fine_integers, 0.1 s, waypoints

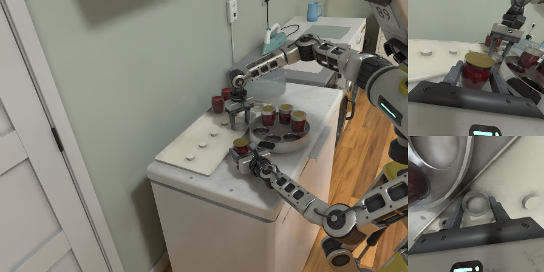R 451 -475 871, 0 0 -100, 89 45 0, 59. L 477 -261 898, 37 -93 -9, -93 -37 0, 59. Base. Camera 566 759 1619, 3 -84 -54, -99 3 -10
45053,-47477,87147,-16459,-26724,53,5909,47651,-26074,89770,15571,-10598,14336,5858,0,0,0

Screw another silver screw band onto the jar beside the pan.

45046,-47536,87218,-16461,-26735,56,4738,47732,-26179,89719,15550,-10603,14268,4792,-1,2,1
